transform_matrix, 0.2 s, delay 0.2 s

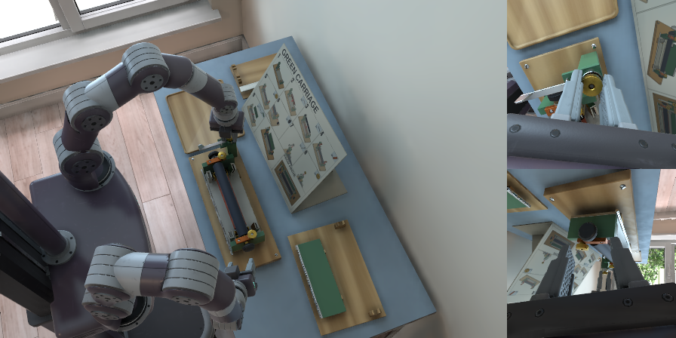R 357 -167 137, 35 64 -69, -94 24 -25, 46. L 459 235 128, 4 9 -100, 89 -45 -1, 25. Base. Camera 270 -590 1474, 14 45 -88, 94 -34 -2
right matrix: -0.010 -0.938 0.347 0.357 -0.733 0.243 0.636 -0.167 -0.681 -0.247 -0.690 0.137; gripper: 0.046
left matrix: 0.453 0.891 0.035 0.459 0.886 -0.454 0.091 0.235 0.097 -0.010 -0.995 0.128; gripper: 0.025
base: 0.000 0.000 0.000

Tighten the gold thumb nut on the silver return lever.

right matrix: -0.011 -0.938 0.347 0.357 -0.733 0.243 0.635 -0.166 -0.680 -0.247 -0.690 0.137
left matrix: 0.895 0.437 0.084 0.459 0.435 -0.899 0.043 0.235 0.095 -0.001 -0.996 0.128; gripper: 0.000
